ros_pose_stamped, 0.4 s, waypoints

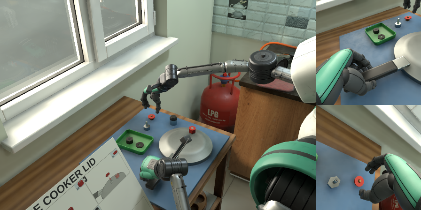R 724 -101 75, -1 0 -100, 100 -8 -1, 48, tips 15 15 124, 23 78 125, 6 79 125, -10 40 66, -22 39 60. L 477 145 45, 9 -40 -91, -99 -12 -4, 26, tips 15 -25 124, 21 -66 125, 4 -66 125, -12 -65 122, -28 -64 109. Base. Camera -2 690 819, 54 -62 -56, -76 -64 -3
right_pose: {position: {x: 0.7239, y: -0.1012, z: 0.0754}, orientation: {x: -0.735, y: -0.678, z: 0.004, w: 0.001}}
right_gripper: {position: 0.0480}
right_thumb: {thumb_x: 0.0146, thumb_y: 0.0154, thumb_z: 0.1239}
right_index: {index_x: 0.0232, index_y: 0.0782, index_z: 0.1253}
right_middle: {middle_x: 0.0065, middle_y: 0.0785, middle_z: 0.1255}
right_ring: {ring_x: -0.0101, ring_y: 0.0402, ring_z: 0.0662}
right_little: {little_x: -0.0217, little_y: 0.0389, little_z: 0.0597}
left_pose: {position: {x: 0.4765, y: 0.1451, z: 0.0450}, orientation: {x: 0.730, y: -0.651, z: 0.170, w: 0.124}}
left_gripper: {position: 0.0262}
left_thumb: {thumb_x: 0.0150, thumb_y: -0.0246, thumb_z: 0.1245}
left_index: {index_x: 0.0210, index_y: -0.0658, index_z: 0.1255}
left_middle: {middle_x: 0.0042, middle_y: -0.0657, middle_z: 0.1253}
left_ring: {ring_x: -0.0121, ring_y: -0.0653, ring_z: 0.1218}
left_little: {little_x: -0.0279, little_y: -0.0644, little_z: 0.1089}
base: {forward: 0.0000, left: 0.0000, turn_left: 0.000}

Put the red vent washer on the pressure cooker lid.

right_pose: {position: {x: 0.7269, y: -0.0996, z: 0.0551}, orientation: {x: -0.736, y: -0.676, z: 0.004, w: 0.002}}
right_gripper: {position: 0.0320}
right_thumb: {thumb_x: 0.0156, thumb_y: 0.0240, thumb_z: 0.1235}
right_index: {index_x: 0.0232, index_y: 0.0745, index_z: 0.1253}
right_middle: {middle_x: 0.0065, middle_y: 0.0742, middle_z: 0.1245}
right_ring: {ring_x: -0.0103, ring_y: 0.0406, ring_z: 0.0656}
right_little: {little_x: -0.0207, little_y: 0.0390, little_z: 0.0594}
left_pose: {position: {x: 0.4771, y: 0.1451, z: 0.0447}, orientation: {x: 0.732, y: -0.647, z: 0.171, w: 0.124}}
left_gripper: {position: 0.0111}
left_thumb: {thumb_x: 0.0205, thumb_y: -0.0565, thumb_z: 0.1134}
left_index: {index_x: 0.0203, index_y: -0.0492, index_z: 0.1196}
left_middle: {middle_x: 0.0047, middle_y: -0.0569, middle_z: 0.1221}
left_ring: {ring_x: -0.0125, ring_y: -0.0605, ring_z: 0.1200}
left_little: {little_x: -0.0285, little_y: -0.0620, little_z: 0.1087}
